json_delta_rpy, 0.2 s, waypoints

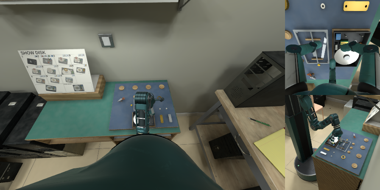R 448 20 926, -1 0 -100, -94 35 1, 53, tips 0 -41 148, 28 16 138, -28 16 138. Base. Head 7 54. Camera 103 9 1576, 58 7 -81, 12 -99 0

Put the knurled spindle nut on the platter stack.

{"arm": {"position": {"x": 48.3, "y": -31.4, "z": 0.9}, "rotation": {"roll": -0.2, "pitch": -0.4, "yaw": 0.0}, "grip": 0.30, "thumb": {"thumb_x": 0.0, "thumb_y": 12.0, "thumb_z": -12.0}, "index": {"index_x": -3.0, "index_y": -2.0, "index_z": -2.0}, "middle": {"middle_x": 3.0, "middle_y": -1.0, "middle_z": -2.0}}, "base": {"forward": -0.1, "left": 0.0, "turn_left": 0.0}}
